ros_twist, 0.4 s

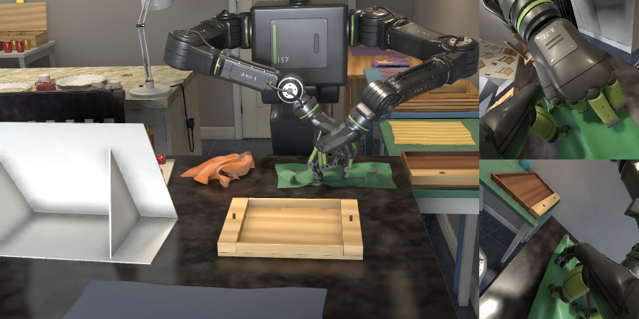R 393 97 927, 10 1 -99, -1 100 0, 43, tips 15 18 124, 24 76 125, 7 76 125, -10 40 66, -22 39 60. L 477 95 926, 1 1 -100, -1 100 1, 44, tips 15 -17 124, 24 -76 125, 6 -76 125, -10 -41 66, -22 -39 59. Base. Camera 1840 70 1482, -93 -14 -35, -13 99 -4

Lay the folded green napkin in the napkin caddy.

right_twist: {linear: {x: 0.002, y: 0.001, z: -0.010}, angular: {x: 0.00, y: 0.00, z: 0.00}}
right_gripper: {position: 0.042}
right_thumb: {thumb_x: 0.000, thumb_y: 0.000, thumb_z: 0.000}
right_index: {index_x: 0.000, index_y: 0.000, index_z: 0.000}
right_middle: {middle_x: 0.000, middle_y: 0.000, middle_z: 0.000}
right_ring: {ring_x: 0.000, ring_y: 0.000, ring_z: 0.000}
right_little: {little_x: 0.000, little_y: 0.000, little_z: 0.000}
left_twist: {linear: {x: 0.000, y: 0.001, z: -0.008}, angular: {x: 0.00, y: 0.00, z: 0.00}}
left_gripper: {position: 0.044}
left_thumb: {thumb_x: 0.000, thumb_y: 0.000, thumb_z: 0.000}
left_index: {index_x: 0.000, index_y: 0.000, index_z: 0.000}
left_middle: {middle_x: 0.000, middle_y: 0.000, middle_z: 0.000}
left_ring: {ring_x: 0.000, ring_y: 0.000, ring_z: 0.000}
left_little: {little_x: 0.000, little_y: 0.000, little_z: 0.000}
cmd_vel: {linear: {x: 0.000, y: 0.000}, angular: {z: 0.000}}
